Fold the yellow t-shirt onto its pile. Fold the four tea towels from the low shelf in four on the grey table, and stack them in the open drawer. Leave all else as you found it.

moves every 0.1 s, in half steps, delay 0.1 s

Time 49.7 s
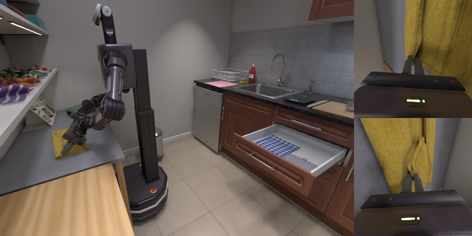C523 R301640532444574462439433458008e381584626 L333641457441570459557572539007e426567431

L503498503
R501498502
hold
hold
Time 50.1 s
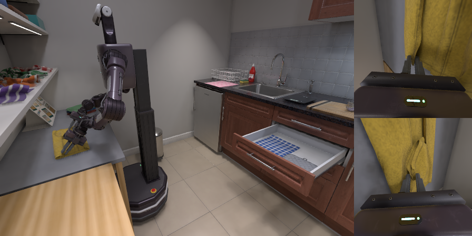C523 R301640532445574462439433458014e381584626 L333641457441570459557572539015e426567431

hold
R505498503498500500504 L505500503500500500503
R511498507 L510498509
R518496511500500500506 L515496512
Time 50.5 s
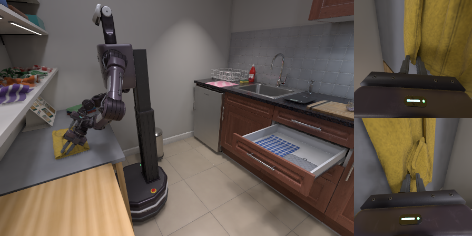C523 R302640532445574462439433458014e381584626 L334641457441570459557572540017e427567431

R521494514 L521492516
R523492516 L523490516500500500504
R521486516e517486513 L521486514
R519484513503500497506 L519484513501500496504
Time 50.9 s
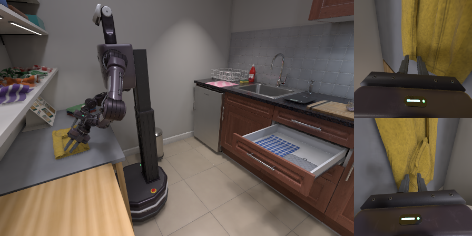C523 R306639535445574462439433458020e383581630 L338640461441570460557572540021e427567432

R515480512506500491500 L518482511504500491500
R512478509507500487503 L514478510509500490503
R511476507507500487500 L508476508509500490500
R507478506506500491500 L507478506507500489500
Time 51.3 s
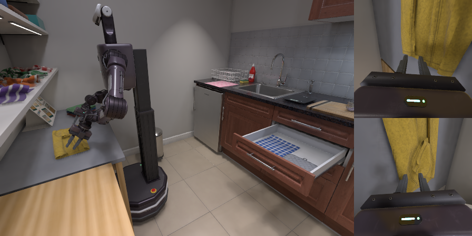C523 R309634537450579465434439455029e385580631 L341635463445575463562566543028e429564430

R505482503506500493500 L505480503504500493500
R503488503 L503486503503500497500
hold
hold
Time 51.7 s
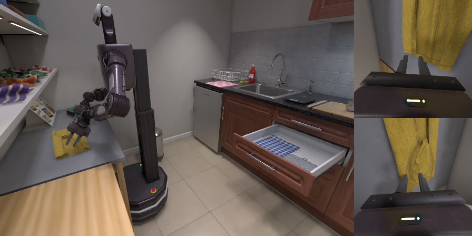C523 R310631538454583468432444453029e384580630 L341632463449579465565562545028e433561429

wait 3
L501500502
hold
hold
R502498500 L501498502
R502488500e503492497 L501488502e496490499
R501472502e503476497 L501472502e496474499
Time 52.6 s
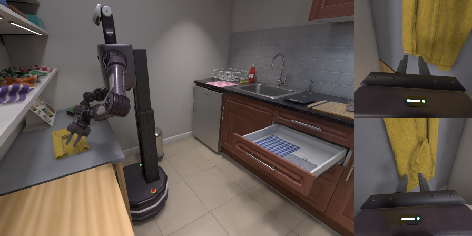C523 R310631538454583468432444453029e384580631 L342632463449579465565562545028e433561429

R501462502e500464498 L501462502e498464500
R501462502e499462498 L501462502e498462501
R500472500e499472498 L501472502e500472502
R500488500e499488498 L502488500e500488502
